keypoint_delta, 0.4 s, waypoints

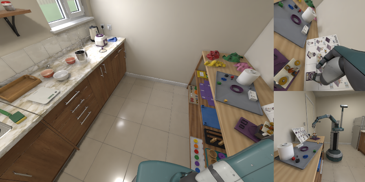R 885 526 286, 14 98 -15, 80 -2 60, 8, tips 15 30 124, 15 63 125, 6 43 74. Base. Camera 780, 0 71 70, 100 0 0

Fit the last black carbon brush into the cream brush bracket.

R500501501497499497504499503t500500500i500499500m500500499 B550500497
